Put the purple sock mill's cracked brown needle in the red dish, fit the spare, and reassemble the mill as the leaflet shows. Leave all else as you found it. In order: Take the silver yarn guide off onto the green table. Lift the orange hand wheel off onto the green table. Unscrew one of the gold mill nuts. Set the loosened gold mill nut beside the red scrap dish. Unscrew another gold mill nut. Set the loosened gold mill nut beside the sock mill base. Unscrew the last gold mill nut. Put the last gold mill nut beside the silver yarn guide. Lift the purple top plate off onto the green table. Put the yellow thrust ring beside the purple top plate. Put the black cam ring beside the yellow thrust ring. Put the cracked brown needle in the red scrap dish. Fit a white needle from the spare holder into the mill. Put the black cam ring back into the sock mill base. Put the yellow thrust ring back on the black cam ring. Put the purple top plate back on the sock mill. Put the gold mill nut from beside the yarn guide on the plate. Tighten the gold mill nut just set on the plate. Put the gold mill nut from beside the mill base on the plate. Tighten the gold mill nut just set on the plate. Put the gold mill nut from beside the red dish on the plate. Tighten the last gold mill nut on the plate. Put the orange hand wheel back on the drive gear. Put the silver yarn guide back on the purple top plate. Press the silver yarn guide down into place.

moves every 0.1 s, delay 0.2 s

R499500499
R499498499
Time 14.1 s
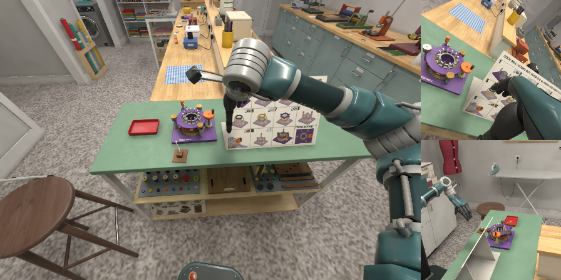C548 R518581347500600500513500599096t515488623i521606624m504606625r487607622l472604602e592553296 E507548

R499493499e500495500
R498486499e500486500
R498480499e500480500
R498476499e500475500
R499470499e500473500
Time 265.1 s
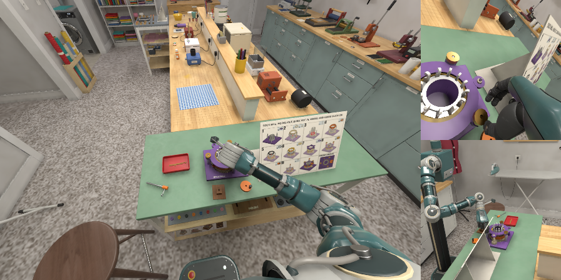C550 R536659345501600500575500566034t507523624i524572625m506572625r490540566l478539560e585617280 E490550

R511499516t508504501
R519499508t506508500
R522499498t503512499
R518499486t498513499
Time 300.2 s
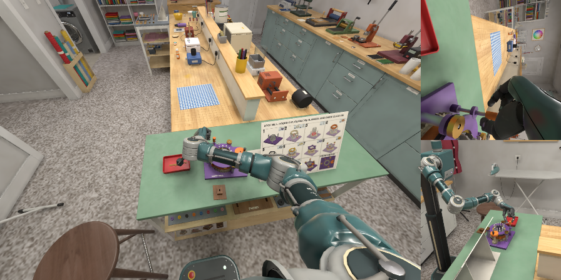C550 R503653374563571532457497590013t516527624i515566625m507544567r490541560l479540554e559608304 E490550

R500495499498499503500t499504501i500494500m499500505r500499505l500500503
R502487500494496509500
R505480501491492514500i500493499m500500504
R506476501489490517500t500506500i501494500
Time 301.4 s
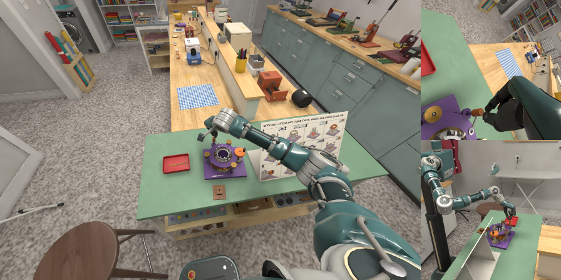C550 R508644377518598512444500583000t515539625i516553626m506544574r490540566l478539559e580600301 E490550

Rt500505499i500499500
Rm500500497r500501498
Ri500501500m500500499l500501500
Rt501506498i501498499l500500501
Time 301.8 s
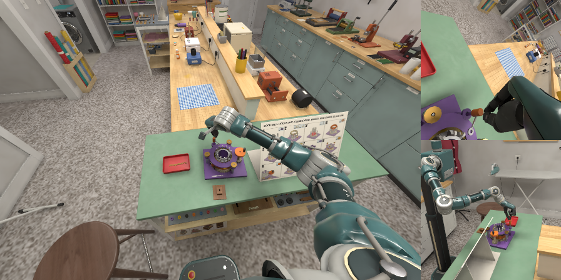C550 R508644378517598511444500583000t514538625i517548625m506544572r490540564l479539557e580600301 E490550

Ri501498499
Rt501502499i500502500m500500501r500500501
Rt501503499i500502500m500500502r500500502l500500501
Ri500501500
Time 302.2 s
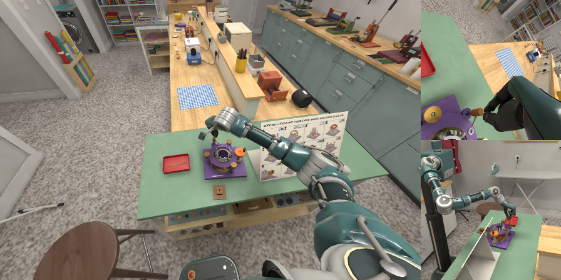C550 R508644378518598511444500583000t515538625i517550625m506544571r490541564l479539558e580600301 E490550

Rt500505499
hold
Rt500504499
Rt500503499i499502500
R499502499i500502500m500500501l500500501
R499508498
R499511498
R498511498
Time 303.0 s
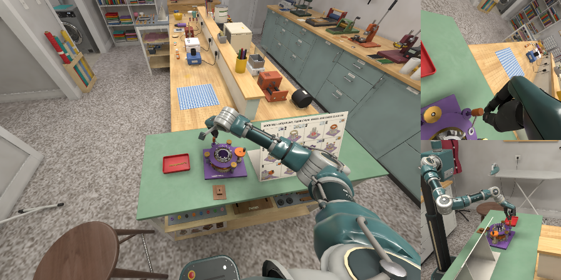C550 R508645378518598511444500583000t514538625i517550625m506544573r490541565l479539559e580600301 E490550

R499509498
R500511498500500500500
R501514498
R501517498
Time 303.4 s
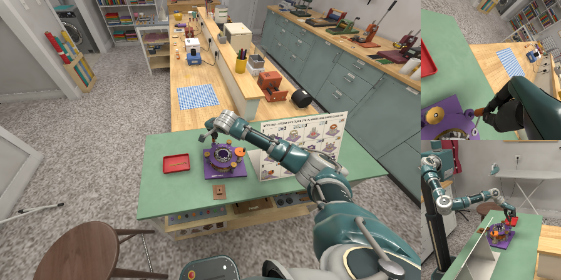C550 R508647378517598513444499583000t514538625i518548625m506544574r490541565l479540559e579601302 E490550

R501517498
R501517497t501507498i500503501
R502515497t501510497i500500499m500500499l500500499
R502510496t502513496i501497499m500500498r500500499l500500498
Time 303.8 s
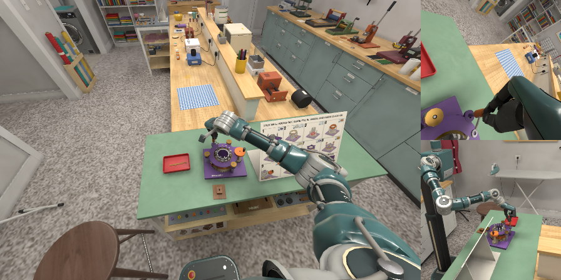C550 R508648380516598514444497583000t514536625i518546624m506544574r490541565l479540559e579602302 E490550

R502505497t502514496m500500497r500500497
R501500497t502514496i501496498m500500497l501500498
R500498496i500496498m500500497r499500497l501500498
R499498496t501509498i499498499m500500499r499500499
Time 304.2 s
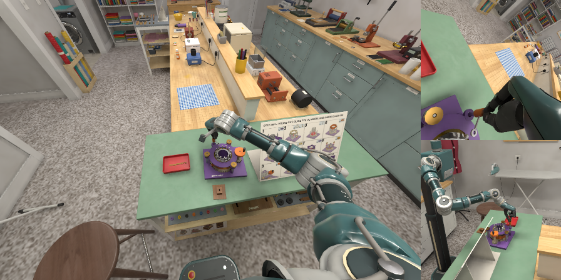C550 R508647379516598513444499583000t514538625i518547624m506544571r491541563l478540557e579601301 E490550

R499498497t502508499i499499500m500500501r500500501l500500501
Rt502506499i499502501m500500502r500500502
Rt502505499i500502501m500500503r500500503l500500502
Rt502512496i501492497
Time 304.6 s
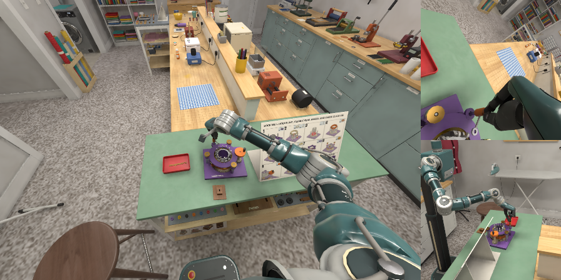C550 R508647377517598512444500583000t513539625i517549625m506544570r490541562l479540557e580601301 E490550

Rt503517494i503485494m500500497r500500497l500500498
Rt502509498i501493498m500500497r500500497l501501497
R499497499t501501500i499503501r500500498l501500498
R499488499t501493500i498510502m500500501r500500501l501500500
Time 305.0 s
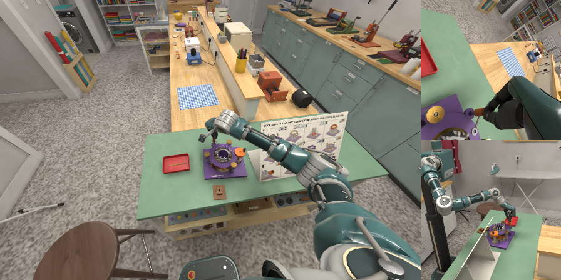C550 R508647377517598512444500583000t513540625i519548625m506544570r490540563l478540557e580601301 E490550

R501479498t501479500i498525502m500500503r500500502l500499502
R509474492499499501500t501470499i498534500m500500505r500501503l500499504
R519476485498499502500t500475499i498527498r500500502l500499502
R531479477498498503500t500486499m500500502r500500502l500500502
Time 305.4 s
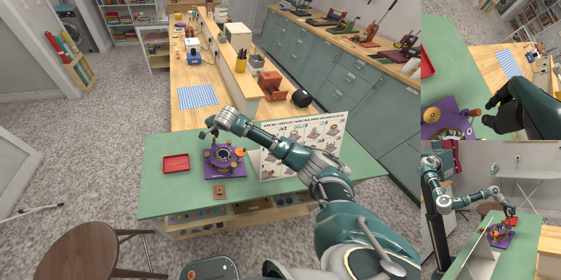C550 R510640376517598511444500583020t514523626i516571628m506544572r490540564l479539558e582599301 E490550

R539485471497498504500e544482476
R544487468496497505500r500500501
R544487467496497505500t501500500i500499500
R544488467496497504500
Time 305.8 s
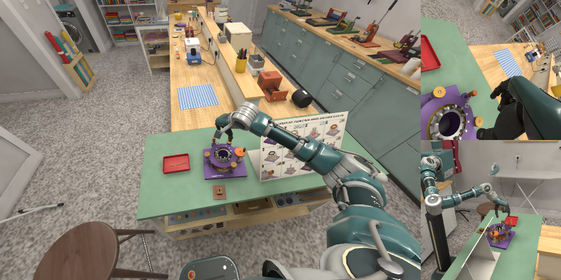C550 R524633366511599509441499581041t514509625i515585625m506544574r490540566l479539560e598592292 E490550

R544488467496497504500
R544487468495497505500
R543487469496497505500
R536490474496498504500
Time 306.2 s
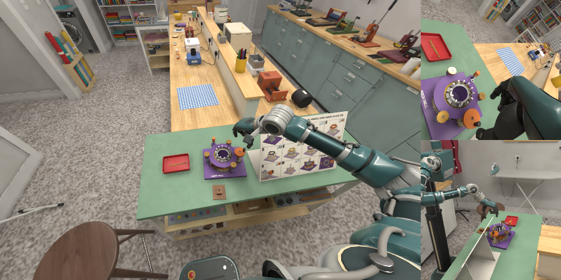C550 R539629355505600505439500579040t515509625i515584625m506544574r490540566l479539560e611583280 E490550

R526493480497499503500
R512496489
R504498496
hold
